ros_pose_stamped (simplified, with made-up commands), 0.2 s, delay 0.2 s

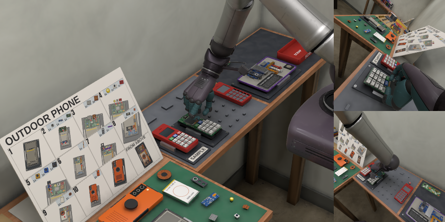R 484 54 45, 0 4 -100, 5 100 4, 8, tips 18 30 106, 18 64 108, 6 43 74, -10 40 66, -21 39 60. Base. Camera -335 1189 1071, 52 -62 -58, -78 -63 -2
pose: {position: {x: 0.4844, y: 0.0544, z: 0.0447}, orientation: {x: 0.025, y: 0.999, z: 0.020, w: 0.001}}
gripper: {position: 0.0083}
thumb: {thumb_x: 0.0179, thumb_y: 0.0303, thumb_z: 0.1062}
index: {index_x: 0.0180, index_y: 0.0638, index_z: 0.1080}
middle: {middle_x: 0.0058, middle_y: 0.0434, middle_z: 0.0743}
ring: {ring_x: -0.0096, ring_y: 0.0398, ring_z: 0.0657}
little: {little_x: -0.0215, little_y: 0.0389, little_z: 0.0596}
base: {forward: 0.0000, left: 0.0000, turn_left: 0.000}

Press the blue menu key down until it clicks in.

pose: {position: {x: 0.4830, y: 0.0638, z: 0.0341}, orientation: {x: 0.015, y: 0.999, z: 0.037, w: 0.001}}
gripper: {position: 0.0081}
thumb: {thumb_x: 0.0180, thumb_y: 0.0305, thumb_z: 0.1064}
index: {index_x: 0.0175, index_y: 0.0639, index_z: 0.1084}
middle: {middle_x: 0.0057, middle_y: 0.0435, middle_z: 0.0745}
ring: {ring_x: -0.0097, ring_y: 0.0401, ring_z: 0.0650}
little: {little_x: -0.0213, little_y: 0.0390, little_z: 0.0593}
